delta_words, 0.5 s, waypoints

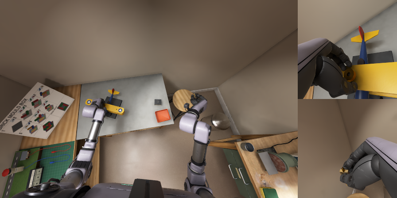R 288 573 245, -1 56 83, 97 -20 14, 1, tips 15 37 124, 21 52 125, 5 53 125, -11 45 120, -28 49 110. L -393 822 258, 1 100 0, 27 -1 -96, 35, tips 15 -22 125, 23 -72 126, 5 -72 125, -11 -40 66, -27 -37 59. Base. Camera 984, 0 93 36, 100 0 0

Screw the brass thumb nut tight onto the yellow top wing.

R right 0 close 1t504521491i499485493m500493497r500500500l500500500 L left 2 away 3 ccw 64 tipleft 1 open 1t500500500i500500500m500500500r500500500l500500500 B500500500
